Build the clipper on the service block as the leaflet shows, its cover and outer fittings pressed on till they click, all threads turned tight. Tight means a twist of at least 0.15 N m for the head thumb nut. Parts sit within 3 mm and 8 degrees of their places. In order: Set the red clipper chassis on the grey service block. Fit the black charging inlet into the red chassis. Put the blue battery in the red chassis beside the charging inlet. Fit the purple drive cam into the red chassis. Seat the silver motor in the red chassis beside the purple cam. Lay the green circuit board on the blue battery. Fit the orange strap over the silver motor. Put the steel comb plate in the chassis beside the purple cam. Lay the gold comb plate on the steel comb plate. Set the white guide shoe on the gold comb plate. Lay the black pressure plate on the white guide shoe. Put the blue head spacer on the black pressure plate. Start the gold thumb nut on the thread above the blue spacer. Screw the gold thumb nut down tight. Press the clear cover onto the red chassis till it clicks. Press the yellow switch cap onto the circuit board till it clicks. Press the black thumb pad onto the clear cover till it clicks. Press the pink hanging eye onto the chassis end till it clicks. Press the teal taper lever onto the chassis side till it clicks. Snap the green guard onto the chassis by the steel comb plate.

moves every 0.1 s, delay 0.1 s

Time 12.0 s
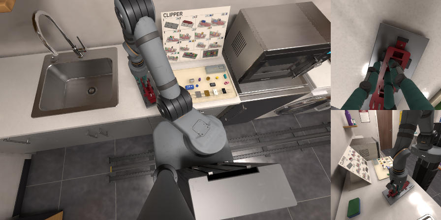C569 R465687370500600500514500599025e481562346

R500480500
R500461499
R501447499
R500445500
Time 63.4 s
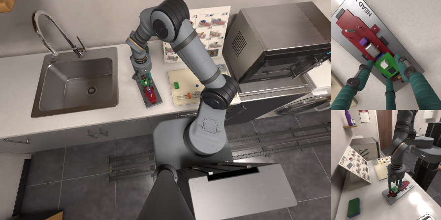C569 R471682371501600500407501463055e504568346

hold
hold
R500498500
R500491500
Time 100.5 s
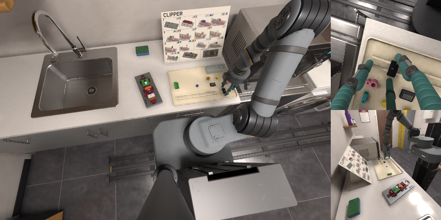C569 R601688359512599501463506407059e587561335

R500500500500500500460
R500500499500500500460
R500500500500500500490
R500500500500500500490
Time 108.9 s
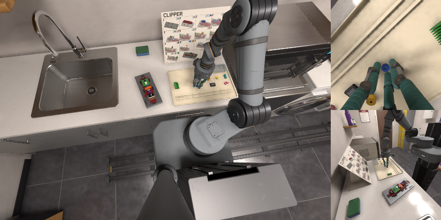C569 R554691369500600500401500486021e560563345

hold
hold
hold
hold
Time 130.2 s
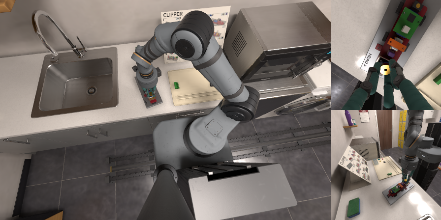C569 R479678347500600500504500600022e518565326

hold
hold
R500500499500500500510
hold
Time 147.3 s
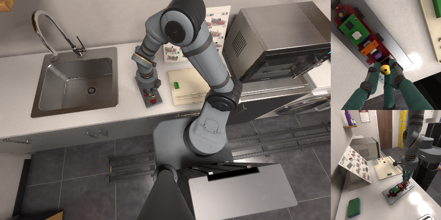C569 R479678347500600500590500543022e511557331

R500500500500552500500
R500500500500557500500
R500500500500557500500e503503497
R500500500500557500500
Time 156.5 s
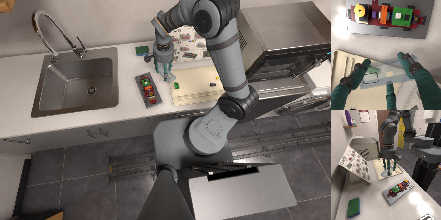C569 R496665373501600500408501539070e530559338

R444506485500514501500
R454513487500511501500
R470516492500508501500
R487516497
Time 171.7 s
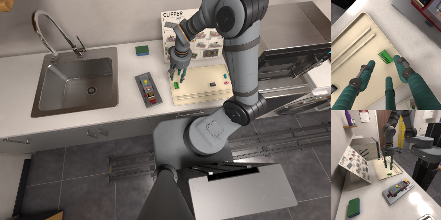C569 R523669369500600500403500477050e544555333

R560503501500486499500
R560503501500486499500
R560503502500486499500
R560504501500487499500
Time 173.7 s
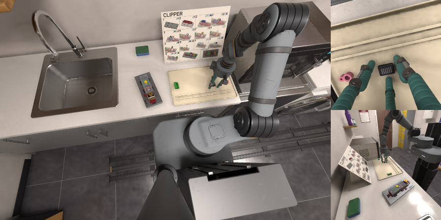C569 R581690369500600500421500438048e579566339

R500501500500500500460
R500500499500500500461
hold
hold
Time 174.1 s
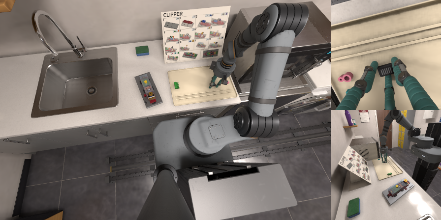C569 R581690369500600500421500438036e579566339

hold
R500499500
R500491500
R499481500500501500500
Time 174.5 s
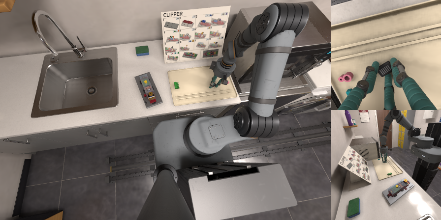C569 R581690369500600500421500438031e579566339

R491466499500506500500
R481456498500511500500
R464461495499516500500
R448473494499519500500
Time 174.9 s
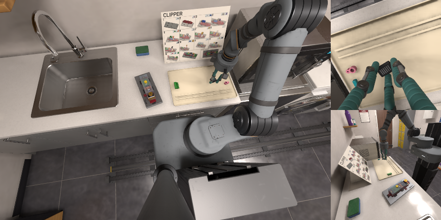C569 R575674369500600501415501448031e576557332

R441486494499520500500
R437494493499522501500
R437497492500523501500e468500499
R438498491500523501500e469503499
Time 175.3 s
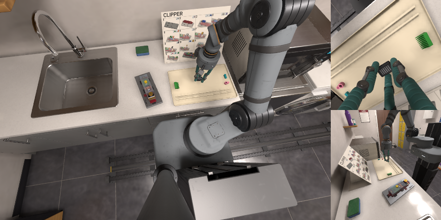C569 R549668366501600500403501478031e563551328

R437498491500524501500e467503500
R437498493500524501500
R436498493500523501500
R437499493500523501500
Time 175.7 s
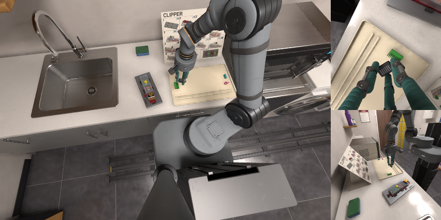C569 R521667363501600500401501514031e548552329

R437499493500523501500
R437498492500522501500
R438500492500520501500
R440503493500518501500
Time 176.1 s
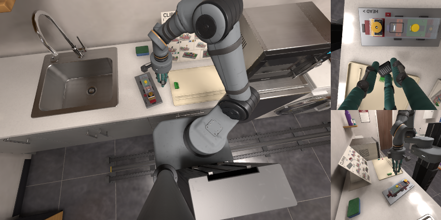C569 R493667360501600500411501546031e531556331

R450511495500515501500e467518504
R463518496501511501500e472521503
R481518498
R494514500
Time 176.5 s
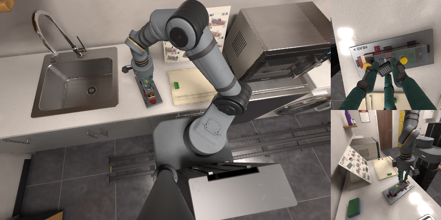C569 R473672357501600500422501562031e515563333

R500508500500500501500
hold
hold
hold
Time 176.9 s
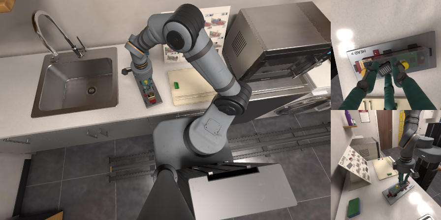C569 R473675357500600500422500563031e513566334

R501500501500507500500
R502500502500514500500
R501501502500516500500
R501501501500516500500
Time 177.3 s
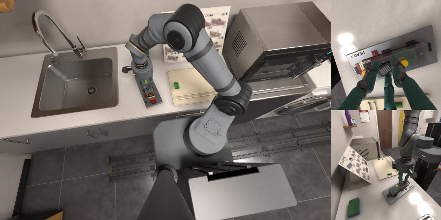C569 R473675358500600500431500573031e513566334

R501500501500516500500
R501500502500515500500
R500500501500509500500
hold
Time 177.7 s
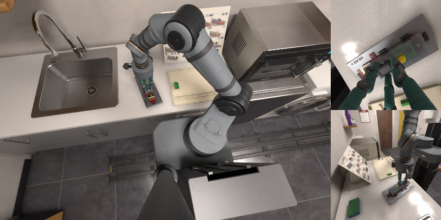C569 R473676359500600500450500586031e514566334

hold
hold
R500502500
R500504500
R500504500
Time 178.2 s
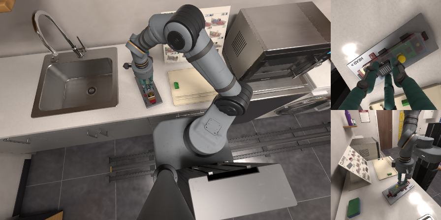C569 R473676359500600500450500587031e513566334

R500504500
R500505500
R500506500
R500508500
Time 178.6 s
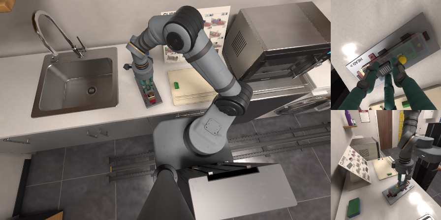C569 R473677359500600500450500587031e513567335

R500511500
R500514500
R500515500
R500515500
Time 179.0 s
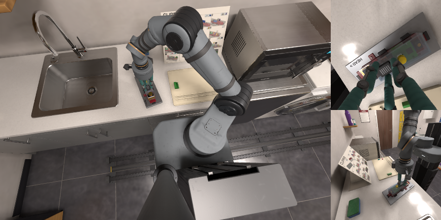C569 R473678359500600500450500587031e512568336

hold
hold
R500510500
R500506500
R500503500
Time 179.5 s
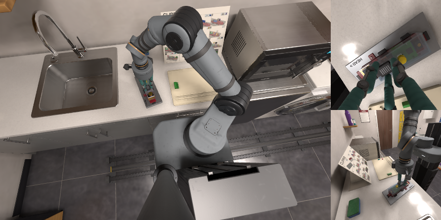C569 R473677359500600500450500587031e512568335

R500500500
R500499500
R500498500
hold
R500498500
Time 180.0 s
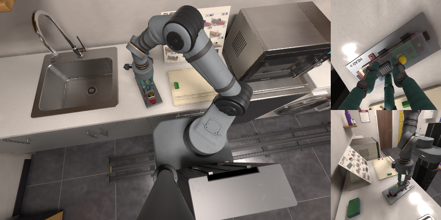C569 R474677358500600500450500587031e513567334

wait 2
R500500500
R500501500500500500510
R500501500500500500505
R500501499
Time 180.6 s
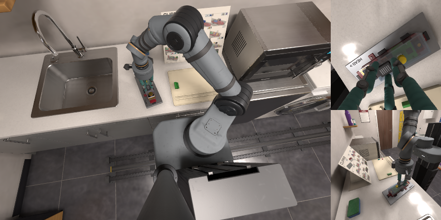C569 R473677359500600500450500587034e513567335

hold
R500500500
R500499500
R500496499
R500492499
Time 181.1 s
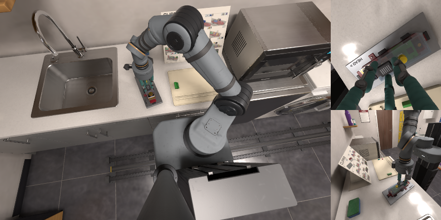C569 R473677358500600500450500587036e513567334

R501489500
R504486501500498500500
R510484502500497500496
R528485504500494500500
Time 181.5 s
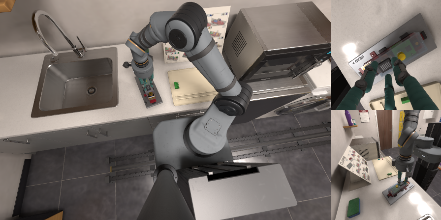C569 R474672358500600500449500586036e515564333

R547489506500490500500
R558494507500487500500
R562499507499485500500
R561502508499484499500
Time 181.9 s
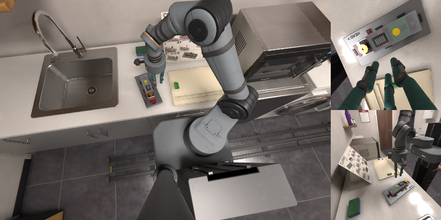C569 R492668361499600501437499578032e529557331

R561503508500484499500e536496496
R562503508500483499500
R563502507500483500500
R562503508500482500500
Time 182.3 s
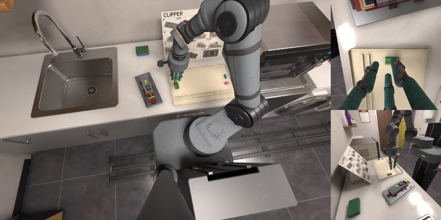C569 R520668364499600500420499560032e545554329

R561503509500482499500
R561503508500482499500
R562503508500482499500
R562503508500482499500
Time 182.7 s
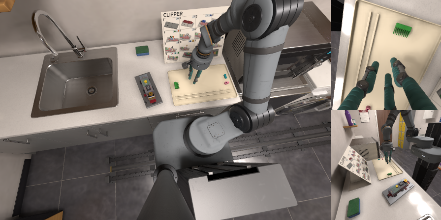C569 R547670367499600500407499536032e561553329

R562503508500482499500
R561503508500483499500
R561503508501484499500e533511500
R561507508501485499500
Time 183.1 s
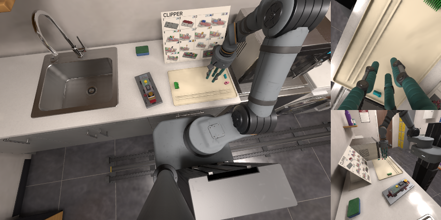C569 R575671370499600500401499510032e576554330

R558513507501486499500
R545522507500488499500
R530527505500491499500
R515524503
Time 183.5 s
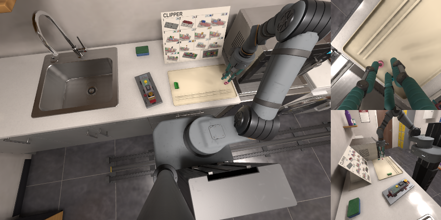C569 R599677373499600499401498490032e590562333

R504516501
R499507500
R499502500501499499500
hold
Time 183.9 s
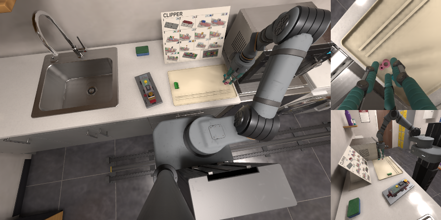C569 R603685374499600500401499486032e593567336

hold
R500507500
R499514501
R499514501
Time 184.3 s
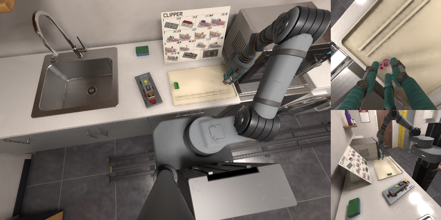C569 R603686374500600500401500485032e593568336

R500509500500500500468
R500504499
R500501500
hold
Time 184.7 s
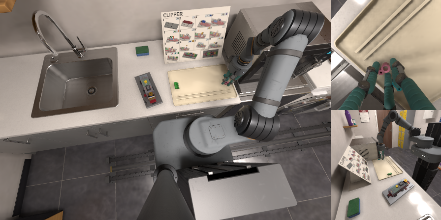C569 R603690374500600500401500485025e593570338

hold
hold
hold
hold
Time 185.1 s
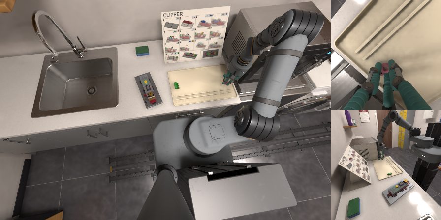C569 R603690374500600500401500485018e593570338

R500499500
R500491500
R499479500500501500500
R490464501500506500500
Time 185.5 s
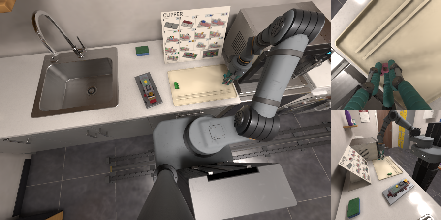C569 R603689374500600500401500485018e593569337

R479454502499510500500
R461461503499512500500
R445475505499515500500
R437488506499516500500e465491502
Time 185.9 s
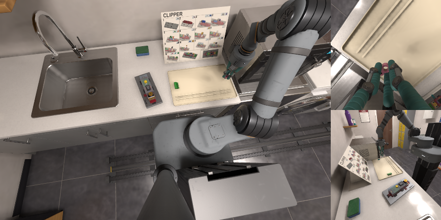C569 R594672375500600501400500498018e585558332

R435495507499517500500e466499503
R435498506500518501500e466499507
R436498505500518501500e466499509
R435499506500518501500
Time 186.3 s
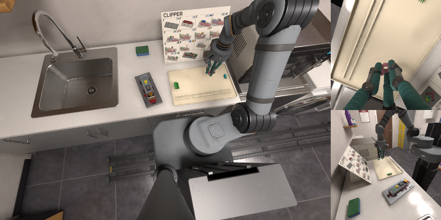C569 R565668378501600500403501524018e570555334

R434499507500519501500
R435499506500520501500
R436498506500519501500
R435498506501519501500
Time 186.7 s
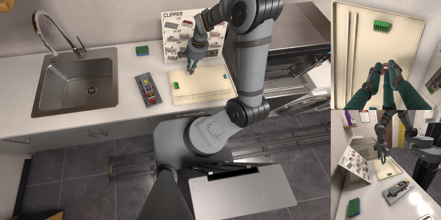C569 R537667380501600499414501551018e554556338

R435498506501519500500
R435498506500518500500
R435499507500518501500e462515510
R436499507501518501500
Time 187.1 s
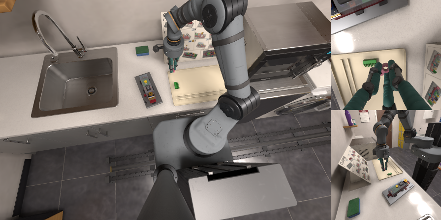C569 R508666383501600499431501573018e536560344

R437499506501516501500
R436501506501515501500
R437505506501514500500
R448514505501511500500
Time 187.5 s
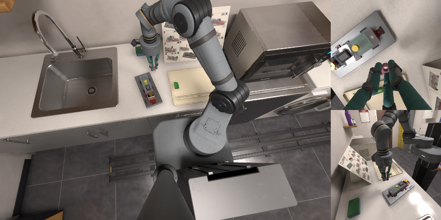C569 R479666386500600500452500588018e517567349

R463521504501508501500
R482521502
R496516501
R502509501500500501500
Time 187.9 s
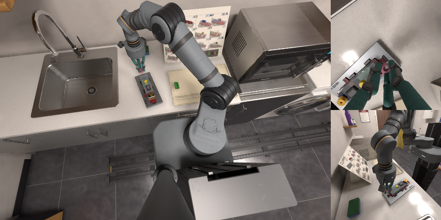C569 R463674388501600500464500593018e503576353

hold
hold
hold
R500501500500504500500
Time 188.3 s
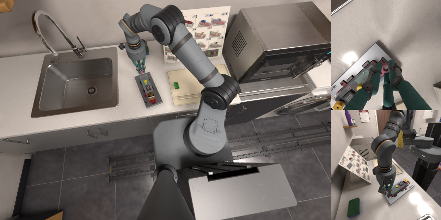C569 R463676388500600500464500593018e503577353

R500502500500508500500
R499506500
R500510500
R500511500
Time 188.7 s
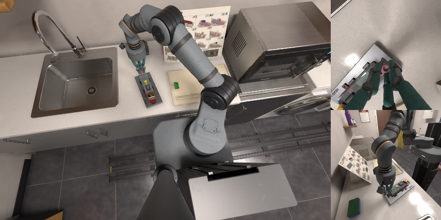C569 R462677388500600500470500596018e503578353

R500511500
R500509500
R500507500
R500505500
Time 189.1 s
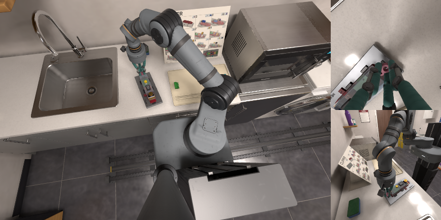C569 R462682388500600500470500596018e502580354

R500504500
R500504500
R500504500
R500504500
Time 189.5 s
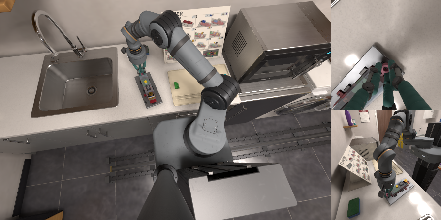C569 R462684388500600500470500595018e501582354

R500503500
R500502500
hold
hold
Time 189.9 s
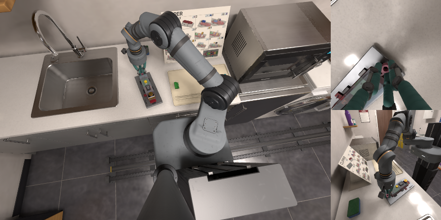C569 R462685388500600500470500595018e501582355

R500500500500501500510
R500500500500501500507
hold
hold
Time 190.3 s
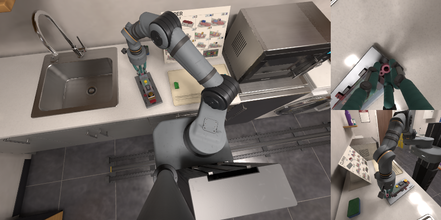C569 R462685388500600500471500596025e501582355

R500498500
R500495500
R500493500
R500492500
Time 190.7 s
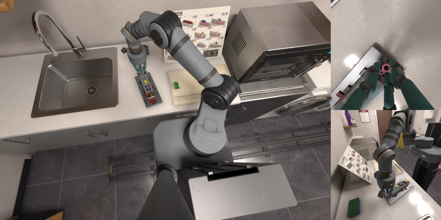C569 R462684388500600500471500596025e501582354

R500494500
hold
hold
R501500500
hold
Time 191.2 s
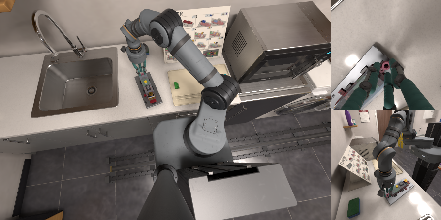C569 R462682388500600500471500596025e502580354

R501503500
R500507500
R500508500
R500507500
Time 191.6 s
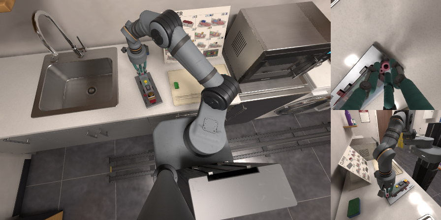C569 R463684388500600500471500596025e502581354

hold
R500501500
hold
R500500500500501500475
hold
